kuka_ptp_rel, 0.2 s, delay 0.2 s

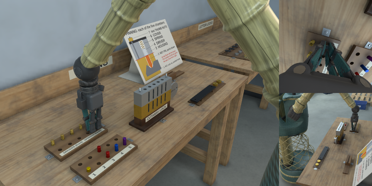R joints 144 -4 -7 105 12 -41 -83, 735 -255 34, 0 0 -100, -94 34 0, 11. Torso joints 500. Camera 303 390 564, 32 -83 -46, -94 -35 -1

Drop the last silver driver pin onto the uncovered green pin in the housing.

PTP_REL {A1 1.42, A2 -0.05, A3 -0.06, A4 -0.16, A5 -0.37, A6 -1.53, A7 0.28}
GRIP(8.1)
